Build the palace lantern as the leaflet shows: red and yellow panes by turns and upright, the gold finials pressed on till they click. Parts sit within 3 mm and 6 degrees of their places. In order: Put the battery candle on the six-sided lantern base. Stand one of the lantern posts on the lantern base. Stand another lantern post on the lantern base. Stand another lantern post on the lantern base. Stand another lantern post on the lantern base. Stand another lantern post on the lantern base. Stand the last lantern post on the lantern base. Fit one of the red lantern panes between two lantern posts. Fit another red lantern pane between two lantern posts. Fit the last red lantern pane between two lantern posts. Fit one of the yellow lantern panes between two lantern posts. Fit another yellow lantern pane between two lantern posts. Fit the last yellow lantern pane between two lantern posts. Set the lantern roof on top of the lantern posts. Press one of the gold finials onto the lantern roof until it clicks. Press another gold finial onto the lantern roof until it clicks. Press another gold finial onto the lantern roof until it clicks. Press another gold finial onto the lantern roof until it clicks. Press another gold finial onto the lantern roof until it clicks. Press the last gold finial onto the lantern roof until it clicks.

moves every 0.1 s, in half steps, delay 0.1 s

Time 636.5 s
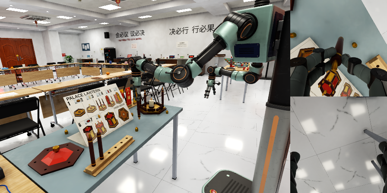C516 R649606608500600500424500435126t500425646i512574647m488574647e701554547 L487576499501600504529504404006t500511644i512488646m488489646e548535449

L562492599
L563490597502498501500
L566488596502498501500
L566490594502496501500
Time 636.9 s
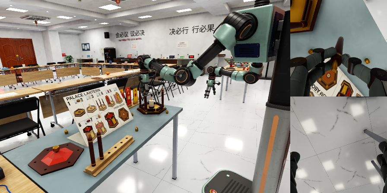C516 R649606608500600500424500435126t500425646i512574647m488574647e701554547 L501575522500600505530505405006t500511644i512488646m488489646e556538466

L570490596
L571490594501498503500
L562494582501498503500
L554500570501498503500
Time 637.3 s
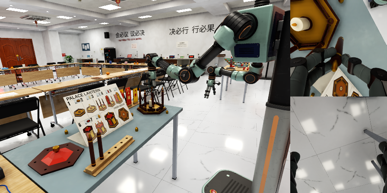C516 R649606608500600500424500435126t500425646i512574647m488574647e701554547 L513573540500600506532505405006t500511644i512488646m488489646e566538482

L538508545
L520514521
L507516505500498500500
L501508498
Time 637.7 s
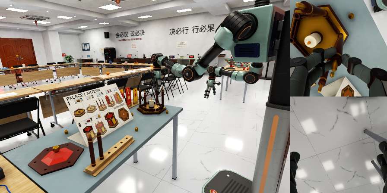C516 R650606609500600500424500435126t500425646i512574647m488574647e701554547 L523575553498600506533506406006t500511644i512488646m488489646e573536490

hold
hold
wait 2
L500498496
L498500495
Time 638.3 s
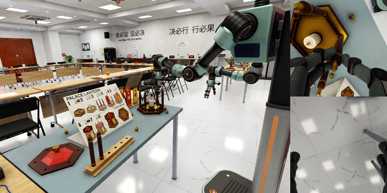C516 R650606608500600500424500435126t500425646i512574647m488574647e701554547 L523576553498600506534506406006t500511644i512488646m488489646e573536490

hold
hold
hold
L503500497503500503500
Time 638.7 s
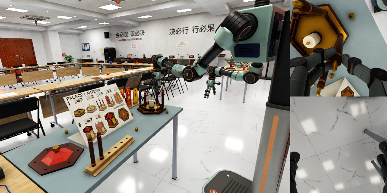C516 R650606608500600500424500435126t500425646i512574647m488574647e701554547 L522576553498600506534506406006t500511644i512488646m488489646e573536490

L504504495505500504500
L504508495
L501506496
L501504498
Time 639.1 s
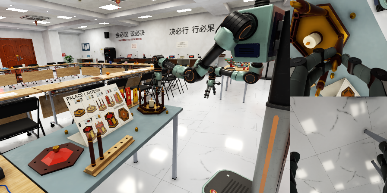C516 R650606608500600500424500435126t500425646i512574647m488574647e701554547 L523577553496600508534509406006t500511644i512488646m488489646e574538488

hold
L501498498502500501500
hold
Lt500479489i500520491
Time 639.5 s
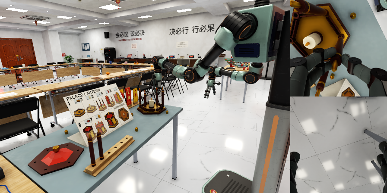C516 R650606608500600500424500435126t500425646i512574647m488574647e701554547 L523578553496600508534509406006t500511644i512488646m488489646e574538488

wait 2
L501500498
L501502498
L501506498
L501510498
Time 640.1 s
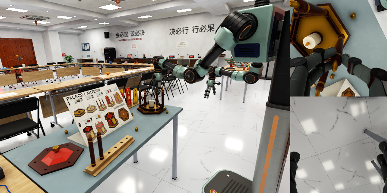C516 R650606608500600500424500435126t500425646i512574647m488574647e701554547 L523578553496600508534509406006t500511644i512489646m488489646e574539488

L501514498
L501516498
L501518498
L501512496
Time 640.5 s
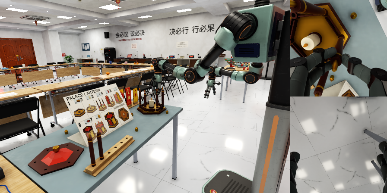C516 R650606608500600500424500435126t500425646i512574647m488574647e701554547 L523581553496600508534509406006t500511644i512489646m488489646e575539487

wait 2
L501500498
Lt500484492i500515493m500514494
Lt500494498i500505498m500505498
L501498498t500501500i500499500m500499500
Lt500502500i500498500m500498500
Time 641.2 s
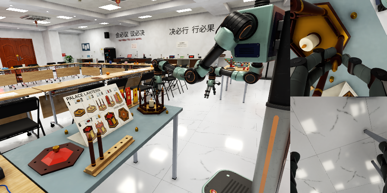C516 R650606608500600500424500435126t500425646i512574647m488574647e701554547 L523583553496600508534509406008t500513645i512487646m488488646e575539487

Lt500503500i500497500m500497500
Lt500504500i500496500m500496500
L501494498t500509500i500491500m500490500
L501476498
L501456498t500506501
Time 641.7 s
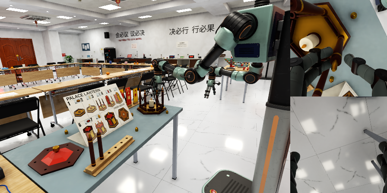C516 R649606608500600500424500435126t500425646i512574647m488574647e701554547 L523583553496600508534509406018t500518645i512483646m488483646e575539487

L501444498m500498501
L499444497
L494454489
L483472476501500498500
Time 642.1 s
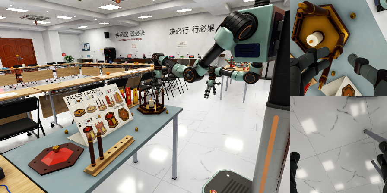C516 R650606608500600500424500435126t500425646i512574647m488574647e701554547 L522572553496600508534509406030t500524646i512477646m488477647e574538489

L465484452503498499500
L450494431504498500500
L442502417504496501500
L442506411
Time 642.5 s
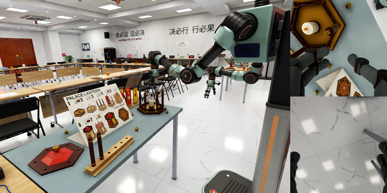C516 R650606609500600500424500435126t500425646i512574647m488574647e701554547 L516569545496599510534511407030t500524646i512477646m488477647e568539482

L449506411498498499500
L454504415496498499500
L465502435496498499500
L479500455
